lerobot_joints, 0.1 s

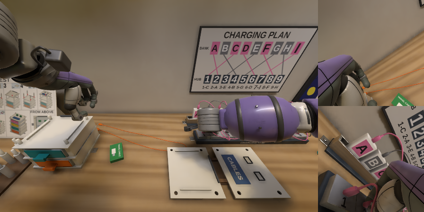R joints 130 42 -117 107 37 -89 85, 586 -261 58, 5 -47 -88, 94 -27 20, 0, tips 7 41 123, 17 54 126, 6 45 62, -11 44 55. L joints 143 64 -83 129 80 -89 65, 460 197 252, 0 0 -100, -100 0 0, 15, tips 17 -25 106, 17 -68 108, 6 -44 74, -10 -40 66. Torso joints 342. Base. Head 0 33. Camera 199 1 442, 84 0 -54, 0 -100 0
{"right_j1.pos": 129.8, "right_j2.pos": 42.0, "right_j3.pos": -116.7, "right_j4.pos": 107.3, "right_j5.pos": 37.5, "right_j6.pos": -88.7, "right_j7.pos": 85.2, "right_grip.pos": 0, "right_thumb_x.pos": 6.7, "right_thumb_y.pos": 41.0, "right_thumb_z.pos": 123.3, "right_index_x.pos": 16.6, "right_index_y.pos": 54.0, "right_index_z.pos": 126.3, "right_middle_x.pos": 6.3, "right_middle_y.pos": 45.1, "right_middle_z.pos": 62.4, "right_ring_x.pos": -10.7, "right_ring_y.pos": 43.6, "right_ring_z.pos": 55.2, "left_j1.pos": 143.3, "left_j2.pos": 64.0, "left_j3.pos": -82.6, "left_j4.pos": 129.4, "left_j5.pos": 80.1, "left_j6.pos": -89.0, "left_j7.pos": 64.9, "left_grip.pos": 16, "left_thumb_x.pos": 17.0, "left_thumb_y.pos": -25.5, "left_thumb_z.pos": 106.1, "left_index_x.pos": 17.1, "left_index_y.pos": -68.1, "left_index_z.pos": 107.7, "left_middle_x.pos": 5.9, "left_middle_y.pos": -43.6, "left_middle_z.pos": 74.4, "left_ring_x.pos": -10.0, "left_ring_y.pos": -40.2, "left_ring_z.pos": 65.7, "t1.pos": 341.6, "forward.pos": 0.0, "left.pos": 0.0, "turn_left.pos": 0.0, "pan.pos": -0.1, "tilt.pos": 32.7}

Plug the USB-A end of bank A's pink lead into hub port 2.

{"right_j1.pos": 130.6, "right_j2.pos": 43.3, "right_j3.pos": -116.5, "right_j4.pos": 107.9, "right_j5.pos": 38.5, "right_j6.pos": -86.0, "right_j7.pos": 81.6, "right_grip.pos": 0, "right_thumb_x.pos": 17.7, "right_thumb_y.pos": 65.0, "right_thumb_z.pos": 113.3, "right_index_x.pos": 21.6, "right_index_y.pos": 27.0, "right_index_z.pos": 113.3, "right_middle_x.pos": 6.3, "right_middle_y.pos": 45.2, "right_middle_z.pos": 62.3, "right_ring_x.pos": -10.6, "right_ring_y.pos": 43.6, "right_ring_z.pos": 55.3, "left_j1.pos": 143.3, "left_j2.pos": 64.0, "left_j3.pos": -82.6, "left_j4.pos": 129.4, "left_j5.pos": 80.1, "left_j6.pos": -89.0, "left_j7.pos": 64.9, "left_grip.pos": 16, "left_thumb_x.pos": 16.8, "left_thumb_y.pos": -25.6, "left_thumb_z.pos": 106.3, "left_index_x.pos": 17.1, "left_index_y.pos": -67.5, "left_index_z.pos": 107.6, "left_middle_x.pos": 5.8, "left_middle_y.pos": -43.7, "left_middle_z.pos": 74.6, "left_ring_x.pos": -10.0, "left_ring_y.pos": -40.2, "left_ring_z.pos": 65.8, "t1.pos": 341.5, "forward.pos": 0.0, "left.pos": 0.0, "turn_left.pos": 0.0, "pan.pos": -0.1, "tilt.pos": 32.7}
